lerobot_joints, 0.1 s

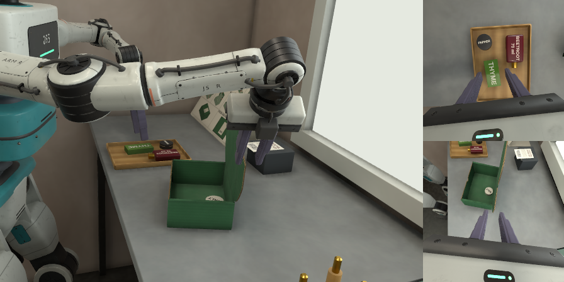R joints 88 31 -64 35 103 -101 -84, 616 -251 229, -1 56 -83, 100 4 2, 30. L joints 79 72 -91 137 69 -84 90, 346 283 73, 17 6 -98, 40 -92 1, 63. Torso joints 357. Base. Camera 473 -989 536, 8 93 -35, 99 -6 8
{"right_j1.pos": 88.3, "right_j2.pos": 30.9, "right_j3.pos": -63.7, "right_j4.pos": 35.3, "right_j5.pos": 102.7, "right_j6.pos": -100.7, "right_j7.pos": -83.8, "right_grip.pos": 23, "left_j1.pos": 79.1, "left_j2.pos": 72.0, "left_j3.pos": -91.1, "left_j4.pos": 137.0, "left_j5.pos": 69.0, "left_j6.pos": -84.2, "left_j7.pos": 90.1, "left_grip.pos": 49, "t1.pos": 356.9, "forward.pos": 0.0, "left.pos": 0.0, "turn_left.pos": 0.0}

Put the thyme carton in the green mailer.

{"right_j1.pos": 88.3, "right_j2.pos": 31.0, "right_j3.pos": -63.7, "right_j4.pos": 35.5, "right_j5.pos": 102.7, "right_j6.pos": -100.7, "right_j7.pos": -83.7, "right_grip.pos": 23, "left_j1.pos": 77.6, "left_j2.pos": 73.2, "left_j3.pos": -92.0, "left_j4.pos": 137.2, "left_j5.pos": 67.2, "left_j6.pos": -83.1, "left_j7.pos": 90.2, "left_grip.pos": 49, "t1.pos": 357.0, "forward.pos": 0.1, "left.pos": -0.1, "turn_left.pos": 0.0}
